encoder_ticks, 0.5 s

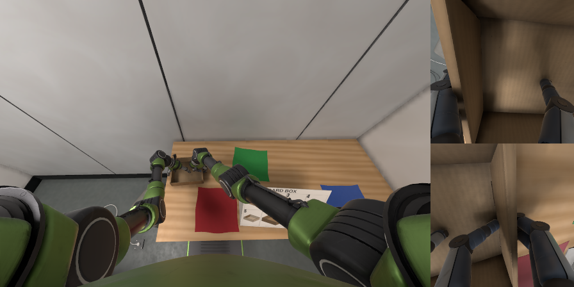R joints -34 37 25 26 -52 105, 521 88 19, 2 -28 -96, 7 -96 28, 3, tips 0 -12 142, 12 9 145, -12 9 145. L joints 14 13 60 40 -84 71, 509 257 14, 0 -1 -100, 7 -100 1, 126, tips 0 75 145, 12 -75 147, -12 -75 147. Torso joints 765. Base. Camera 100 -1 980, 56 0 -83, -1 -100 0
1656,2465,2331,2347,1454,3248,3,0,-12,142,12,9,145,-12,9,145,2212,2196,2734,2505,1094,2860,126,0,75,145,12,-75,147,-12,-75,147,765,0,0,2048

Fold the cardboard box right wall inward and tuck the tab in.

1654,2504,2242,2357,1497,3227,0,0,0,137,12,-5,139,-12,-5,140,2212,2204,2704,2506,1105,2849,118,0,72,147,12,-71,148,-12,-74,147,764,0,0,2048
